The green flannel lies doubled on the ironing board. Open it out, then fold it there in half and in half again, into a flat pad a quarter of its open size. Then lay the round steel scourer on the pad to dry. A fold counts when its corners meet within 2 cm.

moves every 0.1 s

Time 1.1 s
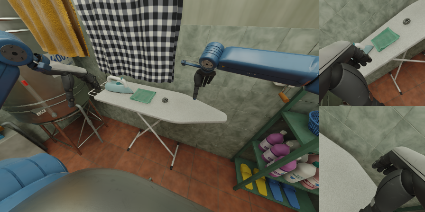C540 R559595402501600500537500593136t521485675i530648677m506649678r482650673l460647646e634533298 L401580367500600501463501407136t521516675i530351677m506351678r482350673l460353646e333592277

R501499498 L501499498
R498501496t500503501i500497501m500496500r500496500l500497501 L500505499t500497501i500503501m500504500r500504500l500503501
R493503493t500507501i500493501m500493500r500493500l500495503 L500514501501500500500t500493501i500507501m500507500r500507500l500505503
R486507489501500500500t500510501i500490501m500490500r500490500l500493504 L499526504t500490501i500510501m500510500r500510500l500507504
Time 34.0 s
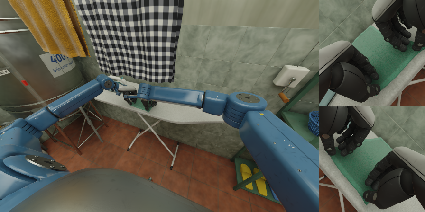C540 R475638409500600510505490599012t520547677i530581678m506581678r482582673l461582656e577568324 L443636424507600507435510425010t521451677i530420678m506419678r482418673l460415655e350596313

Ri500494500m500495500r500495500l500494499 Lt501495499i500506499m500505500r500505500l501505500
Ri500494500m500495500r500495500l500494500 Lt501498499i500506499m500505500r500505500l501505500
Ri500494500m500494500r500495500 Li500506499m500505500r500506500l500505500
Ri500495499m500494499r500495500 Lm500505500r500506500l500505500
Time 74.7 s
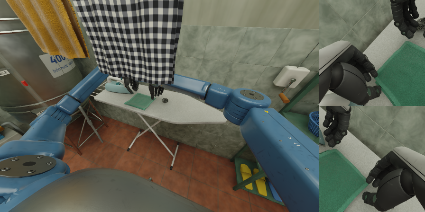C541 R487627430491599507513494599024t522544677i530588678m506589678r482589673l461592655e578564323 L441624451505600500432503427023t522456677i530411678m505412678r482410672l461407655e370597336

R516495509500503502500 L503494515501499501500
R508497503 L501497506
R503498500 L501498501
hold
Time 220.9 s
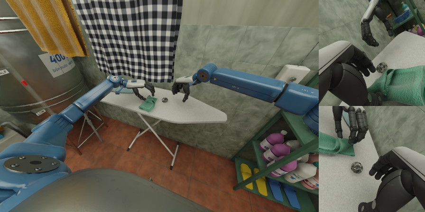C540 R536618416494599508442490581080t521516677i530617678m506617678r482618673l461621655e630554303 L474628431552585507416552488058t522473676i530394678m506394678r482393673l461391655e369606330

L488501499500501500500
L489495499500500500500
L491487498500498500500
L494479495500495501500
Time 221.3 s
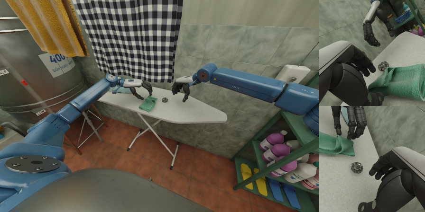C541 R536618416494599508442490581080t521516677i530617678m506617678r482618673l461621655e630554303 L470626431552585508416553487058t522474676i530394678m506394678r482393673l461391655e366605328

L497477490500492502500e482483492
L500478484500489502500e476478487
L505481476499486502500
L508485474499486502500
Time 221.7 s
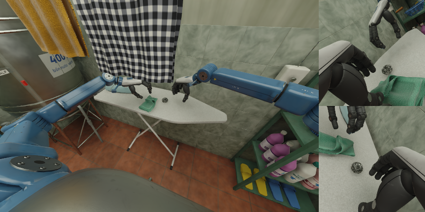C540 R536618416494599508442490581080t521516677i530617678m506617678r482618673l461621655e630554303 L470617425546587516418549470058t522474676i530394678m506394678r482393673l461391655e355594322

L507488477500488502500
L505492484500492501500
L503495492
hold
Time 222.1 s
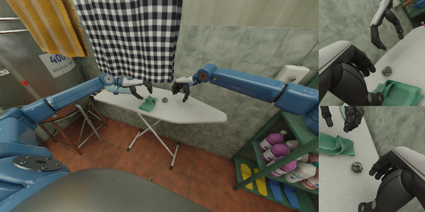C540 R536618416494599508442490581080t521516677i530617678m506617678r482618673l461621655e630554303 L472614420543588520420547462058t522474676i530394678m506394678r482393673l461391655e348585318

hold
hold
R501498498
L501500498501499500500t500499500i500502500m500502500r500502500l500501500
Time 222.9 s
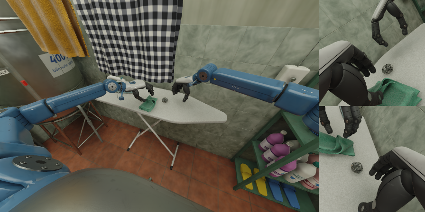C540 R536618416494599508442490581080t521516677i530617678m506617678r482618673l461621655e630554303 L475620420541587527427550453053t522471676i530397678m506396678r482396673l461393655e346582316

L511511495502490498500t500501500i501500500l499500500
L511512496501492498500t499500500i500499500r500499500
L510512498501495499500i500499500m500501500r500499500
L508513501501497500500t500499500r501500500
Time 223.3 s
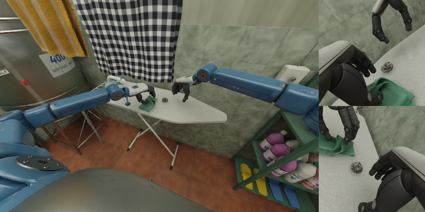C540 R536618416494599508442490581080t521516677i530617678m506617678r482618673l461621655e630554303 L479626420540585532434552446053t521471676i530396678m506396678r482396673l461393655e347586316

L508513503r500501500l500501500
L507509507
L506503511
L506499512
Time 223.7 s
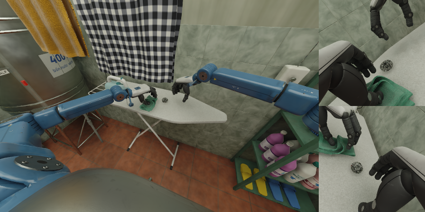C540 R536618416494599508442490581080t521516677i530617678m506617678r482618673l461621655e630554303 L482629424540586533434552446052t522471676i530396678m506397678r482397673l461393655e351592318

L507499513
L505497512501501500500t499499500
L503495510501502500500
L499493508501503500500
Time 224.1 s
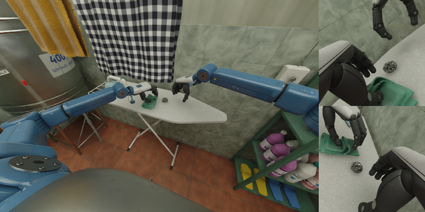C540 R536618416494599508442490581080t521516677i530617678m506617678r482618673l461621655e630554303 L483629429540586532433552447052t522470676i530396678m506397678r482397673l461394655e354594322

L496492506500504499500
L494492505500505499500
L493493504500505500500
L495495502
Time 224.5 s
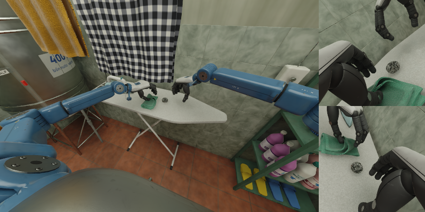C540 R536618416494599508442490581080t521516677i530617678m506617678r482618673l461621655e630554303 L481626431543585529429552452052t521470676i530396678m506397678r482397673l461394655e355591323

L498497500500501500500e503500504
L501498499
hold
hold
hold
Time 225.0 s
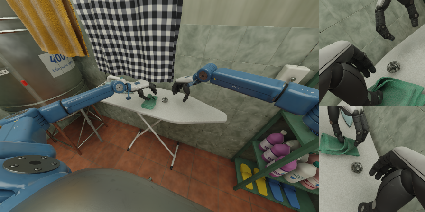C540 R536618416494599508442490581080t521516677i530617678m506617678r482618673l461621655e630554303 L481626432543586529429552452052t521470676i530396678m506397678r482397673l461394655e354590324

L501494498
L502491499501501500500
L504489499501502500500
L505490499500503500500
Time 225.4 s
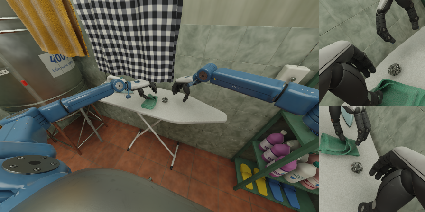C540 R536618416494599508442490581080t521516677i530617678m506617678r482618673l461621655e630554303 L482622432544585528428552454052t521470676i530396678m506397678r482397673l461394655e355590324

L506491500500503500500
L507492500500504500500
L508493500500505500500
L508493500500505500500
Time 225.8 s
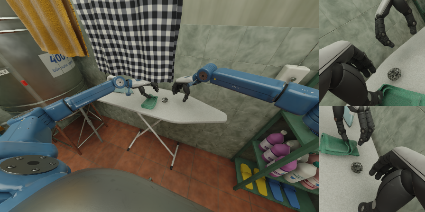C540 R536618416494599508442490581080t521516677i530617678m506617678r482618673l461621655e630554303 L484620432545585526426552458052t521470676i530396678m506397678r482397673l461394655e358592327

L506496499
hold
hold
hold
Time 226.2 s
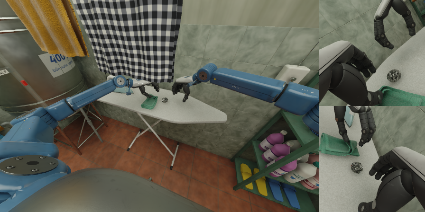C540 R536618416494599508442490581080t521516677i530617678m506617678r482618673l461621655e630554303 L485619432546585524425552460052t521470676i530396678m506397678r482397673l461394655e359593328

L497498493500496500500i500501500r500502500l500503500
L494498488500493500500t500497500i500503500m500501500r500506500l500506500
L492498485500492500500t500499500i500502500r500501500l500501500
L493499484500492500500t500496500i500505500m500505500r500503500l500503500
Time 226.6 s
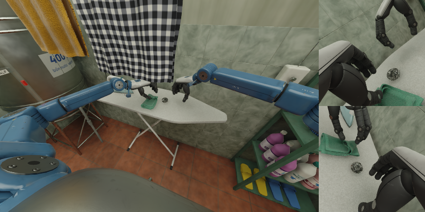C540 R536618416494599508442490581080t521516677i530617678m506617678r482618673l461621655e630554303 L483619429544585528428552454048t521468676i530399678m506398678r482401673l461398655e354588324

L494500484500491501500t500496500i500506500r500503500l500503500
L495501484499490501500i500506500m500505500r500505500l500505500
L496503484499488502500t500496500i500506500m500505500r500505500l500505500
L496503484499487502500t500496500i500505500m500505500r500505500l500505500
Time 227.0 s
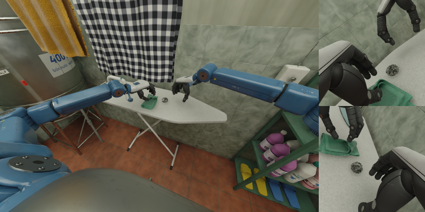C540 R536618416494599508442490581080t521516677i530617678m506617678r482618673l461621655e630554303 L480621422537586534437550441037t521464676i530406678m506405678r482405673l461402655e349585319

L496502485498487502500t500496500i500505500m500505500r500505500l500505500
L496502486498489502500t500496500m500504500r500503500
L498501491499493502500t500496500i500501500
Lt500499500i500501500m500501500
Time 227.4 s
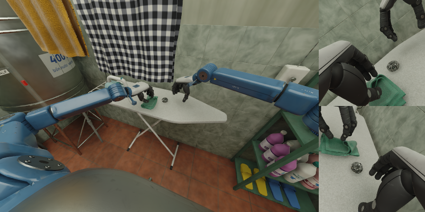C540 R536618416494599508442490581080t521516677i530617678m506617678r482618673l461621655e630554303 L478622418530588537445548432028t522459677i530410678m506409678r482409673l461406655e348589316

Lt500497499i500502499m500501500
Lt500498500i500502500m500502500r500502500l500502500
Lt500496500i500504500m500505500r500505500l500505500
Li500504500m500505500r500505500l500505500
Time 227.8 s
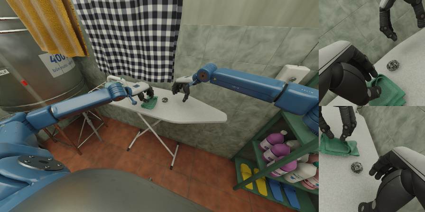C540 R536618416494599508442490581080t521516677i530617678m506617678r482618673l461621655e630554303 L478622418530588537445548432022t522456676i530413678m506413678r482412673l461410655e348589316

Lt500496500m500504500r500504500
Lt500496500
L500499499t500499500i500501500
Lt500498500i500502500m500501500
Li500500501
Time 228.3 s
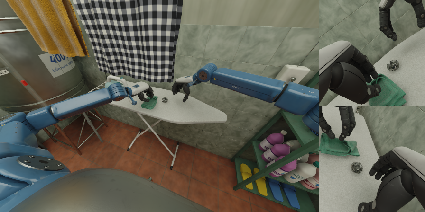C540 R536618416494599508442490581080t521516677i530617678m506617678r482618673l461621655e630554303 L478622418530588537445548432015t522452676i530417678m506416678r482415673l461412655e348589316

Lt500497500i500501500
Lt499499500i500499500
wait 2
L501501499499496503500t500501500
L501503500498492506500
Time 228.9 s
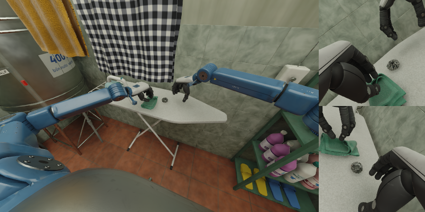C540 R536618416494599508442490581080t521516677i530617678m506617678r482618673l461621655e630554303 L478622418528589537445546430013t521451676i530416678m506416678r482415673l461412655e349590316

L502504500497489509500
L502505501496487510500
L502505501496486511500
L501505501496486511500
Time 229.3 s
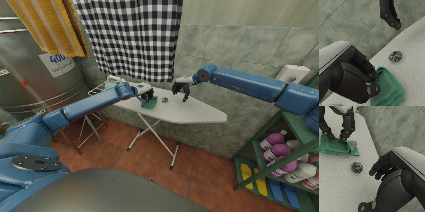C540 R536618416494599508442490581080t521516677i530617678m506617678r482618673l461621655e630554303 L477625419510593535454535419014t521451676i530416678m506416678r482415673l461412655e358600323

L501505501496487511500e535518525
L502505501496488511500e533515524
L502507500498491508500
L501510499499495504500
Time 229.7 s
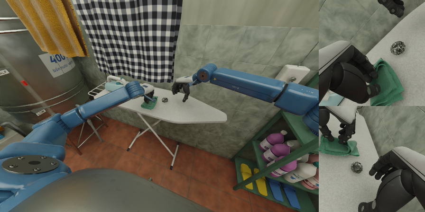C540 R536618416494599508442490581080t521516677i530617678m506617678r482618673l461621655e629554303 L476629420492595530465525410014t521451676i530416678m506416678r482415673l461412655e369606331

L500512498
L500511499500500501500t500502500i500498500m500497500r500498500l500498500
L501507500498501501500t500504500i500496500m500496500r500496500l500496500
L502501502496502502500t500503500i500498500m500498500r500498500l500498500
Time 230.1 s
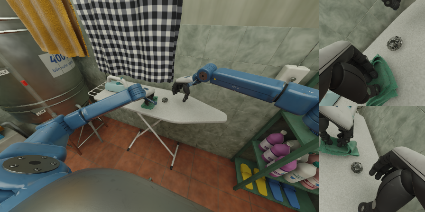C540 R536618416494599508442490581080t521516677i530617678m506617678r482618673l461621655e630554303 L476634420490595528465523409016t521452676i530414678m506414678r482413673l461410655e371608331

L502499503496502502500t501507501i500496500m500496500r500496500l500496500
L503500503497502502500i500498500m500498500r500498500l500499500
L502499502497502501500t501509501i500495500m500495500r500495500l500495500
L502499502498502501500t501506501i500497500m500498500r500499500l500499500
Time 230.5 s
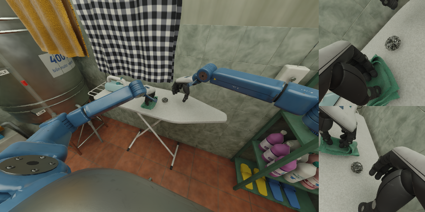C540 R535618416494599508442490581080t521516677i530617678m506617678r482618673l461621655e629554303 L477634421488597523462517409025t521457676i530411678m506411678r482409673l461407655e373607334

L502499501500502500500t501509500i500495500m500496500r500496500l500496500
L502499500502503499500t500507500i500497500m500498500r500499500l500499500
L501499500502503499500t501509500i500495500m500495500r500495500l500495500
L501498499503502499500i500498500m500497500r500497500l500497500
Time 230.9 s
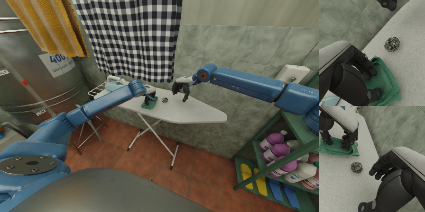C540 R536618416494599508442490581080t521516677i530617678m506617678r482618673l461621655e630554303 L477633423489596524458518411035t521462676i530406678m506407678r482406673l461403655e372606334

L502498499504503498500t501510501i500495500m500495500r500494500l500494500
L502498499504504497500i500497500r500497500l500497500
L501498499504504497500t501511501i500494500m500494500r500494500l500494500
L501498499504504498500t501508501i500498500m500497500r500498500l500498500
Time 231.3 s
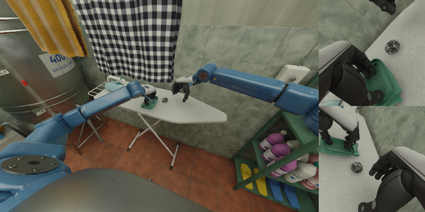C540 R536618416494599508442490581080t521516677i530617678m506617678r482618673l461621655e630554303 L478633423493595530455523414046t521468676i530401678m506401678r482400673l461398655e369606331

L502497499504503498500t501511500i500495500m500495500r500495500l500495500
L502498499503503498500t501508500i500498500m500498500r500498500l500498500
L502499499502504498500t501511500i500495500m500495500r500495500l500495500
L502499499502504499500t501508500m500497500r500497500
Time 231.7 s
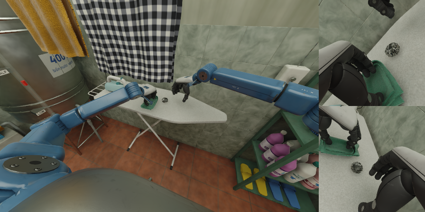C540 R536618416494599508442490581080t521516677i530617678m506617678r482618673l461621655e630554303 L479632424496594534451528417056t521474676i530397678m506397678r482396673l461394655e367605329

L502499500501503499500t501510500i500494500m500494500r500494500l500494500
L502499500501503499500t501508500i500497500m500497500r500497500l500497500
L502498500501503499500t501510500i500495500m500495500r500495500l500495500
L502499499501503499500t501508501i500497500r500497500l500497500
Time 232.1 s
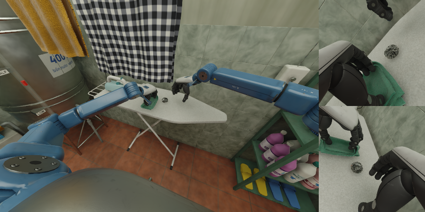C540 R536618416494599508442490581080t521516677i530617678m506617678r482618673l461621655e630554303 L480631425499594535447529420066t521480676i530392678m506392678r482391673l461388655e366604329

L502499499t501510501i500495500m500495500r500494500l500494500
L502499500500502500500t501507501i500497500m500498500r500497500l500498500
L502499500500503500500t501510500i500495500m500495500r500495500l500495500
L502499500501503499500t501511500i500494500m500494500r500495500l500495500
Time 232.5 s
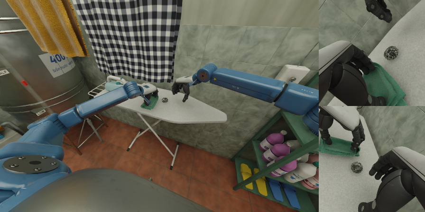C540 R536618416494599508442490581080t521516677i530617678m506617678r482618673l461621655e629554303 L481631425501594535444529422077t522485677i530386678m506387678r482385673l461383655e366603329

Lm500495500
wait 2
Lt500504499i500501500r500501500
L501500498500500500500t500501500i500502500m500501500r500502500l500502500
L502500499499501501500t500499500i500501500m500499500r500501500l500501500
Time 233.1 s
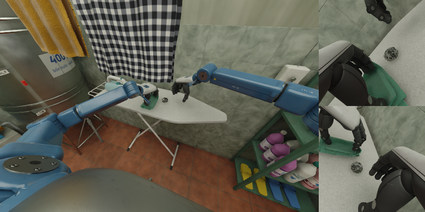C540 R536618416494599508442490581080t521516677i530617678m506617678r482618673l461621655e630554303 L481630426502593535443530423085t521488676i530382678m506382678r482382673l461378655e366603329

L503500500498502502500i500498500m500498500r500498500l500499500
L503500501498502502500t500502500i500494500m500495500r500494500l500495500
L503499501499502501500t500501500i500497500m500498500r500496500l500497500
L503499501499502501500t500503500i500495500m500496500r500495500l501499500
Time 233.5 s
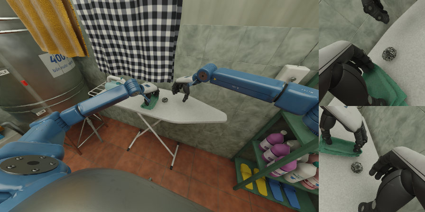C540 R536618416494599508442490581080t521516677i530617678m506617678r482618673l461621655e630554303 L482631426500595532440526424090t521490677i530378678m506378678r482378673l461375655e368603331

L503500501499502501500t500501500i500499500m500498500r500498500l500498500
L503500501499502501500t500505500i500495500m500495500r500495500
L503499501499502501500t500502500i500499500m500498500r500499500
L503499502499501501500t500505500i500496500m500496500r500496500l500496499
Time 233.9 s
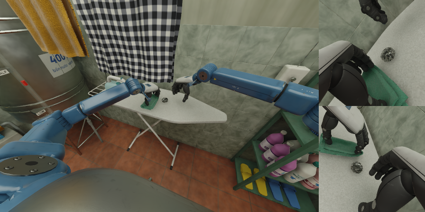C540 R536618416494599508442490581080t521516677i530617678m506617678r482618673l461621655e630554303 L483631427499595530437523425097t521493677i530375678m506375678r482374673l461373655e369602333

L503500502498501501500t500503500i500498500m500499500r500498500l500497499
L503500502498501502500t500506500i500495500m500495500r500495500l500495498
L503500501498501502500t500503500i500498500m500498500r500498500l500498499
L503501501498501502500t500506500i500496500m500495500r500496500l499495498
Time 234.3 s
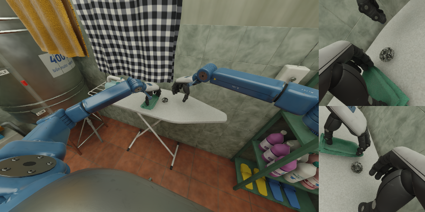C540 R536618416494599508442490581080t521516677i530617678m506617678r482618673l461621655e629554303 L484632428496596526436518425105t521498677i530371678m505371678r482370673l462370654e372602336

L503500501498500502500t500504500i500498500m500498500l499496499
L503500501498500502500t500507499i500495500m500495500r500495500l499492497
L504501501499501502500i500498500m500498500r500498500l499496498
L503500501499501502500t500509499i500495500m500495500r500495500l500495498
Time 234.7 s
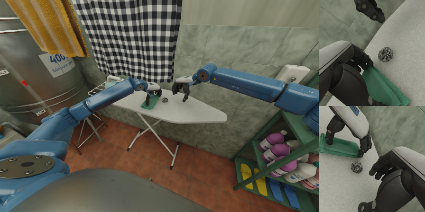C540 R535618416494599508442490581080t521516677i530617678m506617678r482618673l461621655e629554303 L486632429494597523435513425113t521502676i530367678m505367678r482366673l461364652e375602338

L502500501499500501500t500510499i500494500m500494500r501494500l500496498
L501500500499500501500t500509499
Ll500498499
Lt501503500
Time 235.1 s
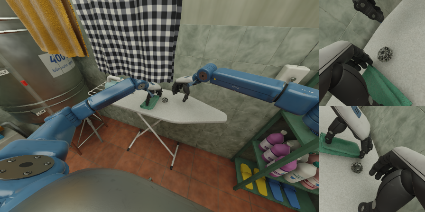C540 R535618416494599508442490581080t521516677i530617678m506617678r482618673l461621655e629554303 L486633429492597521434510425128t521510676i530361678m505361678r483360673l461360649e377602340

Lt501501500
hold
Lt501500500
L501498499501500499500t501501500i500499500m500498500r500498500l500499500
L499496498504498497500i500498500
L496494498507495494500t501499501i499500500m501500500r499500500
L494494498507492495500t502497501m500501500r500501500
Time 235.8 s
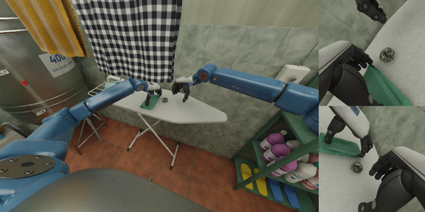C540 R535618416494599508442490581080t521516677i530617678m506617678r482618673l461621655e629554303 L485631429495597526437517424130t520510676i530359678m506360678r482359673l461361650e374603337

L494496499506489499500t501496501l500501500
L495498501505487501500t501492501i500503501m500501500r500504500l500503501e508507502
L496498501505487501500t501488502i500505501m500503500r500505500
L495498501504487502500t501487502i500506501r500505500
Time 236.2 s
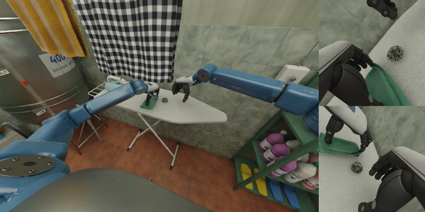C540 R536618416494599508442490581080t521516677i530617678m506617678r482618673l461621655e630554303 L483630430492595531450523416123t521505677i529362679m506361678r482362673l462367653e375605337

L495500501503487503500t501489501m500503500
L496500502502487504500i500503500m500502500r500502500l498496499
L496500502502487504500t501494500i500503500m500503500r500502500l498497499
L498499501502491503500r500503500l499498499
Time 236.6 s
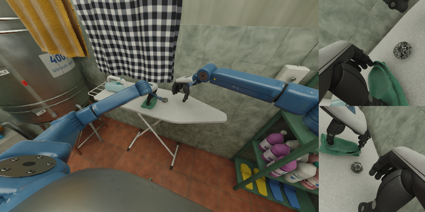C540 R536618416494599508442490581080t521516677i530617678m506617678r482618673l461621655e630554303 L480631431482593531466524409108t521495678i529368679m506364678r482366673l461367653e382609339

Lt501499500m500502500r500503500l500501501
Lt500511498i501495499m500498500r500496500l500496498
Lt501513498
L500499499t501513498
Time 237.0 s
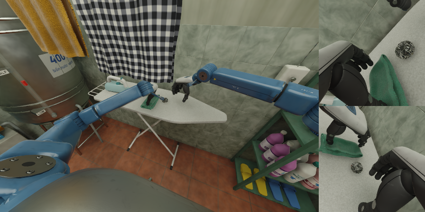C540 R535618416494599508442490581080t521516677i530617678m506617678r482618673l461621655e629554303 L479630431479593531471524407114t521500677i530365678m506364678r482364673l461366652e383610340

Lt501510498
hold
hold
hold
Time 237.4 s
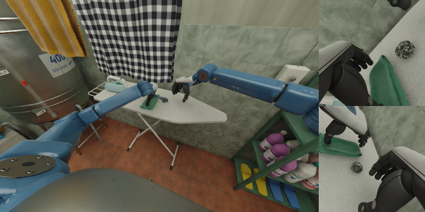C540 R535618416494599508442490581080t521516677i530617678m506617678r482618673l461621655e629554303 L479630431479593531471524408121t521507676i530364678m506364678r482363673l462366652e383610340

L502499496t501502500
L503499495500500500500
L504500494t502501500
L504499494t502500500
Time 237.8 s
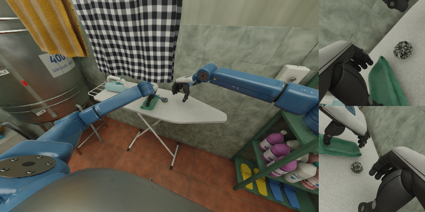C540 R535618416494599508442490581080t521516677i530617678m506617678r482618673l461621655e629554303 L480631430479593531470524408121t520506676i530364678m506364678r482363673l462366652e384610340

hold
L501498498t503500500
L500492499
L500485499t503500501
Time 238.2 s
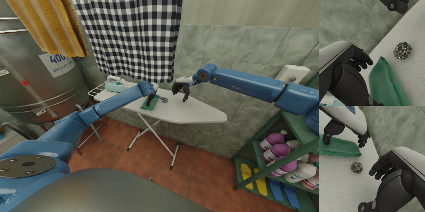C540 R536618416494599508442490581080t521516677i530617678m506617678r482618673l461621655e630554303 L480629429479593531470524408120t522506676i530364678m506364678r482363673l462366652e384610340

L501482499t502499501
L501483499t500498501
L501489499t499498500
L500495499t498499500
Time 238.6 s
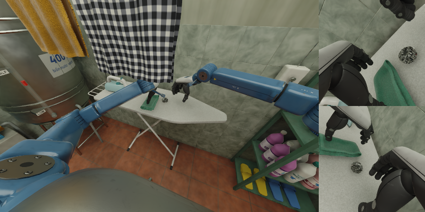C540 R536618416494599508442490581080t521516677i530617678m506617678r482618673l461621655e629554303 L480624429479593531471524408119t523504677i530364678m506364678r482363673l462366652e385608342

hold
hold
L495501503
L489503506
